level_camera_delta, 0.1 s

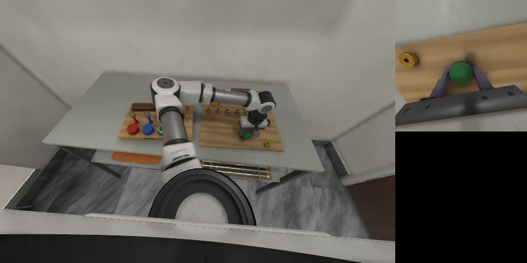R 252 574 371, 0 100 0, -100 0 1, 54. Base. Head 4 56. Camera 597, 0 83 56, 100 0 0

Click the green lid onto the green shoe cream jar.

R500500500500500500488 B500500500
